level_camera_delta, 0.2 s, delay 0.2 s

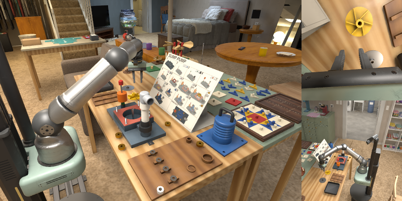R -89 457 1137, 0 100 0, -100 0 -7, 34. Base. Camera 542, -1 47 88, 100 1 0

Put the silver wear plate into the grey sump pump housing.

R440529566501509500500
